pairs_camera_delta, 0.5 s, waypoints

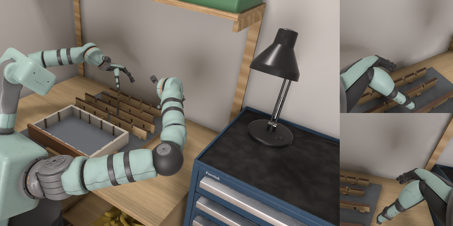R -5 -35 1249, -43 46 78, 77 -27 58, 81, tips 13 -10 103, 18 89 104, 3 90 105. L -202 -135 1434, 39 90 18, -55 39 -74, 81, tips 13 10 103, 18 -89 104, 3 -89 105. Base. Camera 839, 8 -85 -52

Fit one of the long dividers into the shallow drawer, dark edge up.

R: position x=+0 y=+0 z=+0 thumb thumb_x=+0 thumb_y=+0 thumb_z=+0 index index_x=+0 index_y=+0 index_z=+0 middle middle_x=+0 middle_y=+0 middle_z=+0 | L: position x=+8 y=+13 z=+59 rotation rx=+0.1 ry=-0.2 rz=+0.0 grip=-23 thumb thumb_x=+0 thumb_y=-17 thumb_z=+1 index index_x=+0 index_y=+17 index_z=+2 middle middle_x=+0 middle_y=+14 middle_z=+0 | base forward=+0 left=+0 turn_left=+0.0
